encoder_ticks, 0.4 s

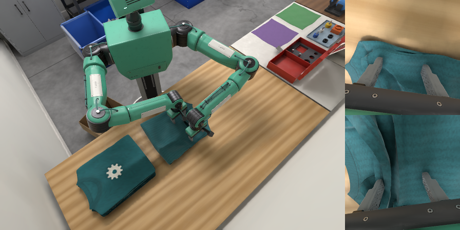R joints 91 6 -105 108 -92 71 78, 414 98 845, -4 8 -100, 38 -92 -9, 71. L joints 84 37 -96 104 83 -86 -90, 553 158 843, -3 8 -100, 36 -93 -8, 72. Torso joints 583. Base. Camera 1007 -54 1900, -51 10 -86, 30 95 -7
3086,2121,856,3271,998,2851,2940,71,3007,2467,953,3234,2989,1065,1019,72,583,0,0,2048

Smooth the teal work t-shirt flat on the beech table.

3084,2106,852,3264,995,2855,2953,80,3003,2481,952,3243,2984,1073,1013,80,582,0,0,2048
